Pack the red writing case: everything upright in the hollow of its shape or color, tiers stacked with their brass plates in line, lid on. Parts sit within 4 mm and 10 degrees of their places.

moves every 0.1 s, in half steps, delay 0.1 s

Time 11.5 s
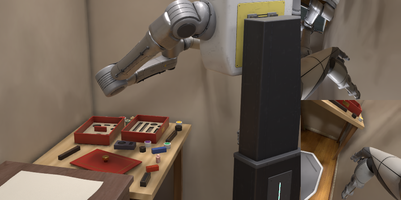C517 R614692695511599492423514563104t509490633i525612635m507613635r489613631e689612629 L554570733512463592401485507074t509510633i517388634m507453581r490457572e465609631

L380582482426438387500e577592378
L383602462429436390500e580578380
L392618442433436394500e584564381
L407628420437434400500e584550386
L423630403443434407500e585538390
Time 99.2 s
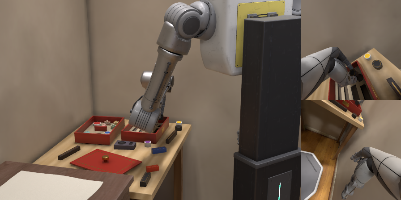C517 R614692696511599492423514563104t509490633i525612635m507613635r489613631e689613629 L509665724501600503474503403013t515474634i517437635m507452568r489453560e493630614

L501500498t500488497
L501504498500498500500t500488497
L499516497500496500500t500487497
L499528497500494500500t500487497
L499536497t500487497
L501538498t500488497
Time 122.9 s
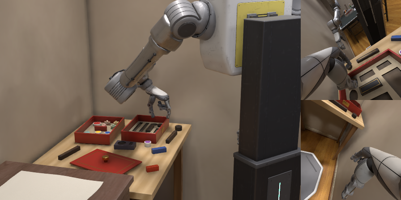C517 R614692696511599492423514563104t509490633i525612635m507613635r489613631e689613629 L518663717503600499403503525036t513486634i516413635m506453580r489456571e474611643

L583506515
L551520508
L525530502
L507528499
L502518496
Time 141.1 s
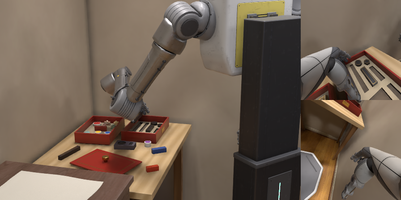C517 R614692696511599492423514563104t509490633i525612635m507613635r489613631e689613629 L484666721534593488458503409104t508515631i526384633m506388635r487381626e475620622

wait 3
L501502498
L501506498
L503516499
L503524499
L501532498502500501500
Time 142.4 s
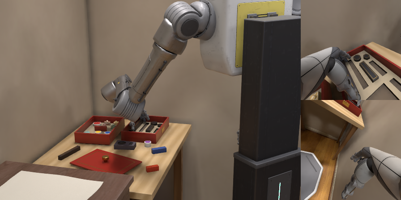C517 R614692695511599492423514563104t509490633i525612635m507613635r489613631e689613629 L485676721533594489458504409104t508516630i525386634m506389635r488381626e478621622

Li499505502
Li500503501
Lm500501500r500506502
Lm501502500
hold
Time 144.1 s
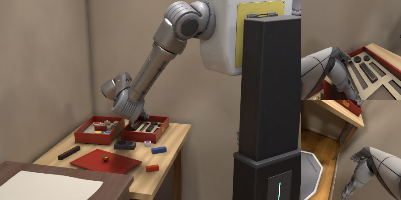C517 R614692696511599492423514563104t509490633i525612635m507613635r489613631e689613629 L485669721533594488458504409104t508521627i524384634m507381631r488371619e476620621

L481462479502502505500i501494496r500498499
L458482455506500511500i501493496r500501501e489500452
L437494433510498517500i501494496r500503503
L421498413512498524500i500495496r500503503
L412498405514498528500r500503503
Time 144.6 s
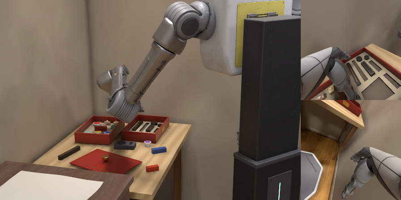C517 R614692696511599492423514563104t509490633i525612635m507613635r489613631e689612629 L474662711523597494458504409104t508519627i525382633m506379630r489369619e472619606

L408500403514496528500r500503502
L408500403514496528500i500499499r500503502
L408498403514498530500r500503502e498480400
L409500401514498530500r500503502e505478405
L410500404512498529500r500502502e508476408
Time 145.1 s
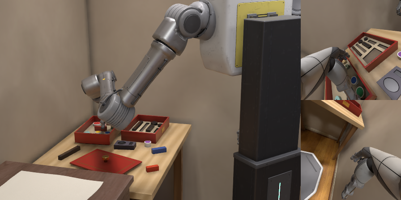C517 R614692695511599492423514563104t509490633i525612635m507613635r489613631e689613629 L449662687498600508459506409104t508519627i525378629m506379630r489373623e470614579

L410500404512498529500r500502502
L410500404513498531500r500503502
L410502404514496530500r500503502
L413512407512496529500
L421522415511496526500e523486451
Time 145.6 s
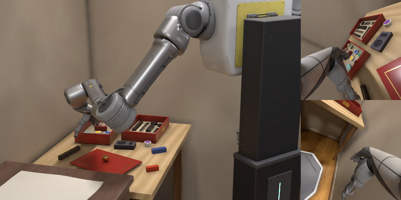C517 R614692695511599492423514563104t509490633i525612635m507613635r489613631e689613629 L423662663473594519460507409104t508519627i525378629m506379630r489377626e473607558

L439536433509498521500e522500472
L459546457506498516500
L481538479
L494522493
hold
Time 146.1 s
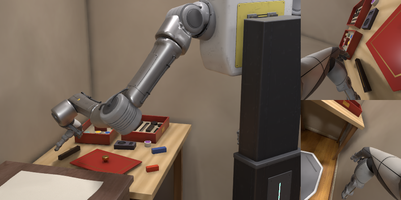C517 R614692695511599492423514563104t509490633i525612635m507613635r489613631e689613629 L411672651460588524460507409104t508519627i525378629m506379630r489378626e476607555

L504502502
hold
hold
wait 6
L504498502
hold
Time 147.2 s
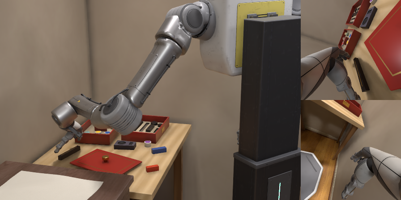C517 R614692695511599492423514563104t509490633i525612635m507613635r489613631e689613629 L411672651460588524460507409104t508519627i525378629m506379630r489378626e476608556

hold
hold
L501504498t499504499i500497498m500496497r500497498
L501512498t499507498i500494496m500494495r500494496
L501526498499500502500i500495496
L502534501m500497498
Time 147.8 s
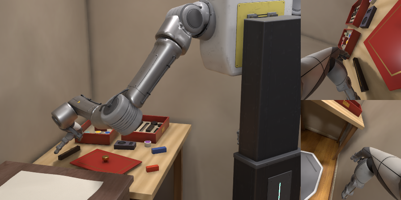C517 R614692695511599492423514563104t509490633i525612635m507613635r489613631e689613629 L411674651460588524460507409104t507524626i525374627m506374627r489374623e477609556

L502530501
L500518500
L501508498
hold
hold
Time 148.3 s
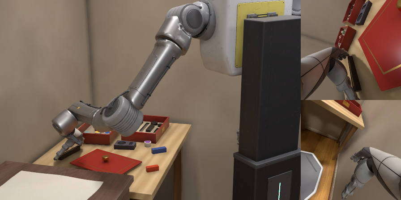C517 R614692695511599492423514563104t509490633i525612635m507613635r489613631e689613629 L410680651459588524460506409104t507525626i525373625m506372626r489372622e477610558

hold
Lt501495503i501503503m500503503r499503503
Lt501488506i502508504
Lt501493503i503509503m500503503r499504503
Lt501490504i502509503m500503503r500506503
Lt501489503i501509503m500504503r500506503
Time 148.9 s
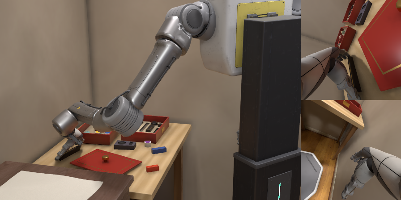C517 R614692695511599492423514563104t509490633i525612635m507613635r489613631e689613629 L411680651459588524460506409104t508518630i527380628m506375629r488375625e477610558

Li501509503m500504503r501506503
Lm500506503r501506503
Lm500506503r500506502
Lm500507502r500506502
Lm500507502r500505502
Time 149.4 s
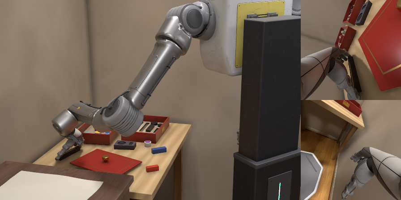C517 R614692695511599492423514563104t509490633i525612635m507613635r489613631e689613629 L411680651459588524460506409104t508515630i529380629m506383634r489385630e477610558

hold
hold
L502490501
L504476502
L505448504
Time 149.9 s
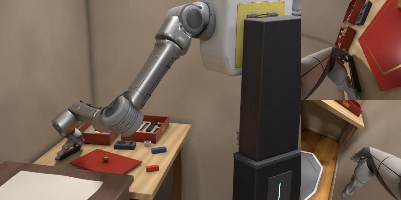C517 R614692695511599492423514563104t509490633i525612635m507613635r489613631e689613629 L411679651459588524460506409104t508515631i530380629m506389635r489389631e477610557

L511426509
L530422526500498500500
L551434543500496500500e520514500
L573458565502494501500e536540522
L586480579502492501500e550560540
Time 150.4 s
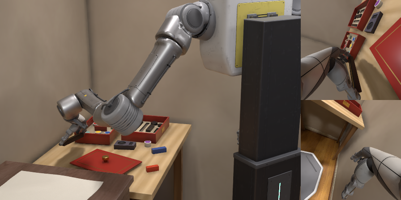C517 R614692695511599492423514563104t509490633i525612635m507613635r489613631e689613629 L420662659459588523462506408104t508515631i530380629m506389635r489389632e480611556

L596494587503492499500e561568558
L598498588501492498500e567570567
L599498589500490500500
L598500588502490501500
L598498588502492501500
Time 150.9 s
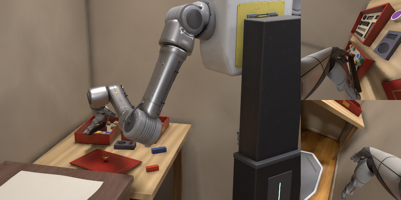C517 R614692695511599492423514563104t509490633i525612635m507613635r489613631e689613629 L442662679458588520470507405104t508515631i530380629m506389635r489389632e498628573

L598498588502492501500e581544586
L598498588502492501500
L598498588500492500500e555524575
L597498586500492500500e512510555
L595498585502492501500e485502548
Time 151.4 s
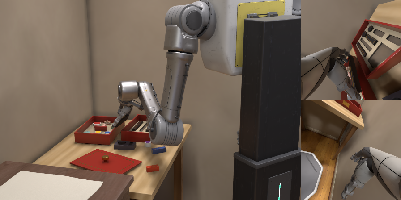C517 R614693696511599492423513563104t509490633i525612635m507613635r489613631e689613629 L467662702456588517477508403104t508515631i530380629m506389635r489389632e512636593

L588500580503492499500e477498549
L581502571503492499500e476498553
L560510553e481498542
L540518534500498500500e497500527
L520520515e499498513
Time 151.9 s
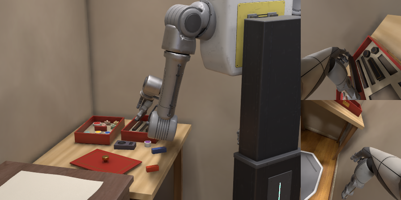C517 R614693696511599492423514563104t509490633i525612635m507613635r489613631e689613629 L487663720455588515484508402104t508515631i530380629m506389635r489389632e509635604

L507516503e491498501
L499510497503500499500e489498495
Le494498498
hold
hold
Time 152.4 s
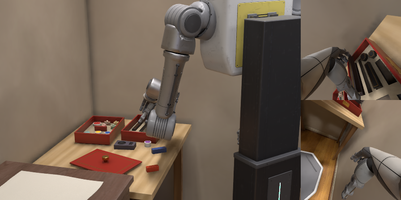C517 R614692696511599492423514563104t509490633i525612635m507613635r489613631e689613629 L489666721455588515484509402104t508515631i530380629m506389635r489389632e508635604

L501500498
hold
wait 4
L500498496
hold
hold
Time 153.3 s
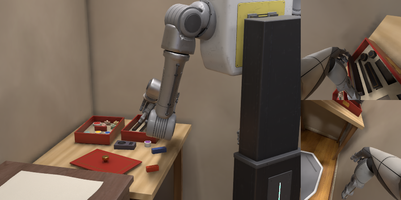C517 R614693696511599492423514563104t509490633i525612635m507613635r489613631e689613629 L489667721455588515484509402104t508515631i530380629m506389635r489389632e508635604

L499498497
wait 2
L501500498
L501506498
L498516499498500499500
L498526499
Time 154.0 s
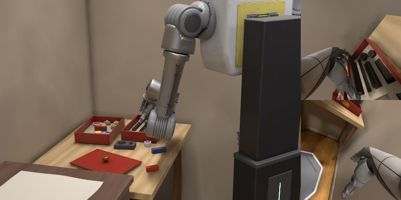C517 R614692696511599492423514563104t509490633i525612635m507613635r489613631e689613629 L489668721455588515484509402104t508515631i530380629m506389635r489389632e508635604

L498532499
L501534498
L501528498
L501520498
L499510497
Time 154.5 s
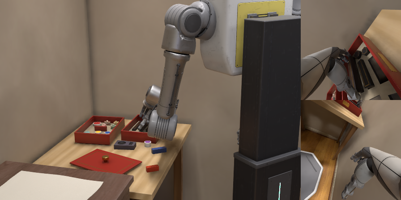C517 R614692696511599492423514563104t509490633i525612635m507613635r489613631e689613629 L488676721456588514484508402104t508515631i530380629m506389635r489389632e509635604

L499504497
hold
Lm500501500
L501498498500498500500
Lm501502500
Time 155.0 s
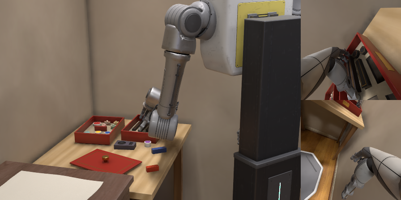C517 R614692696511599492423514563104t509490633i525612635m507613635r489613631e689613629 L488677721455588514485508402104t508515631i530380629m506390635r489389632e510635604

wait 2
L499500497t500496501i499505502m499500500
L499502497t500501500i500501500m499499500
Li500500499r500499500
Lt500501499i500500499m500498500
L499498497t500500499i500499499m500498500r500498500
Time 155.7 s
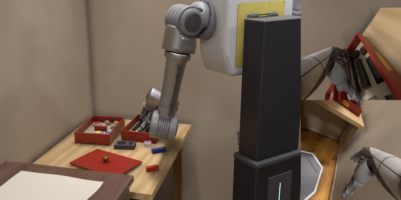C517 R614692696511599492423513563104t509490633i525612635m507613635r489613631e689613629 L488677721455588514485508402104t508516631i530379628m506390635r489389632e510635604

L499494497t500501499i500498499m500497500r500498500
L500486500t500504498i500497498m500495499r500496499
L500476500t500504498i498496499m500494498r500494497
L501452498t500502498i496496499m500492496r500492495
L500434496m500493496
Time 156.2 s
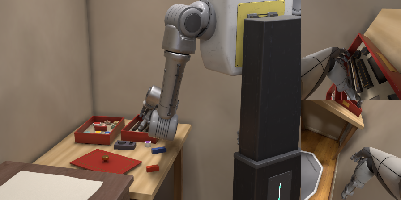C517 R614693696511599492423514563104t509490633i525612635m507613635r489613631e689613629 L488674721455588514485508401104t508519628i529375626m507384634r489383630e509635604

L498436490499492497500i497498499m500496497
L491454479498480495500r500498499e507502503
L485474459498462488500i499501500e504502491
L477488441498448484500i499502501e498500480
L471496425500436480500i500502502e509502473
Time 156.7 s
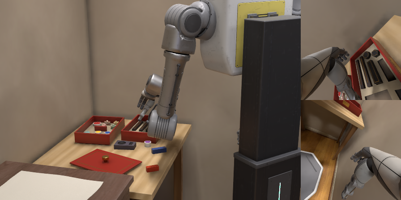C517 R614693696511599492423514563104t509490633i525612635m507613635r489613631e689613629 L486662715459591505504508400104t508519627i525373625m507379630r489378626e508635602

L467498417503428477500i500502502e522504472
L467498413505424478500i500502502e519502469
L464498409507422479500i500503502e519502469
L464498409510424480500i500503502e515500465
L464500409514424482500e513500462
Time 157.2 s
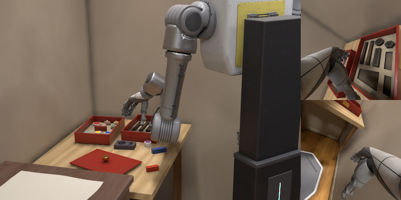C517 R614693696511599492423514563104t509490633i525612635m507613635r489613631e689613629 L478662693481598490565505424104t508519627i525377628m507379630r489378626e513636594

L466498410515426485500e519498460
L467500413516428487500e521498461
L473506424515438491500e515496465
L480514440511452494500e520498472
L487526462508470497500e523498481
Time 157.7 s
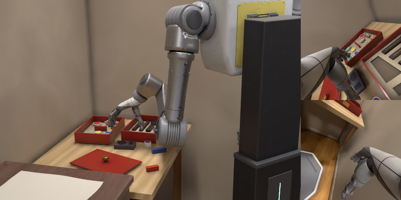C517 R614692695511599492423513563104t509490633i525612635m507613635r489613631e689613629 L471662672498600498597502475104t508519627i525378629m507379630r489378626e518635584

L492536482503484499500e518500488
L499532493
L501520498
L500508500
hold
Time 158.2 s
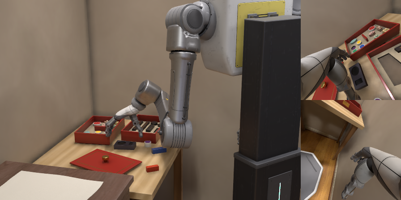C517 R614692696511599492423513563104t509490633i525612635m507613635r489613631e689613629 L469669669498600500599501485104t508519627i525378629m507379630r489378626e520635582

hold
L498504499i500501501
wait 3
Li499501500m500501500
Lt500498502i497503502m499518501r500509502
Lt500494504i496506504m498549491r499543499
